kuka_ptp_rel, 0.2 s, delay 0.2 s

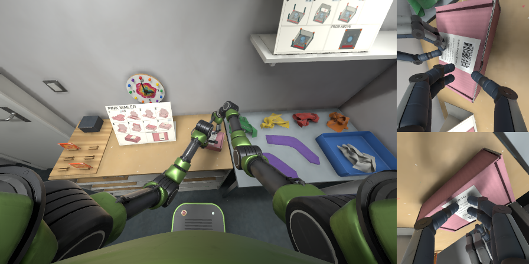R joints -3 35 52 36 -73 145, 643 -97 881, -34 20 -92, -75 -65 13, 15, tips 0 -16 145, 12 17 147, -12 15 147. L joints -31 16 86 2 -109 17, 560 -42 900, 54 -14 -83, -80 21 -56, 30, tips 0 24 145, 12 -23 147, -12 -23 147. Torso joints 693. Base. Camera 100 -2 1687, 55 1 -83, 1 -100 0

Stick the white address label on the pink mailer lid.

R: PTP_REL {A1 -0.08, A2 -1.39, A3 2.77, A4 -0.26, A5 -1.05, A6 0.89}
R: GRIP(39.0)
L: PTP_REL {A1 0.39, A2 -0.09, A3 -1.76, A4 -0.25, A5 2.34, A6 -0.38}
L: GRIP(25.9)
L: SET_thumb({thumb_x 0.0, thumb_y 1.9, thumb_z 0.1})
L: SET_index({index_x 0.0, index_y -1.5, index_z 0.6})
L: SET_middle({middle_x 0.0, middle_y -1.9, middle_z 0.1})
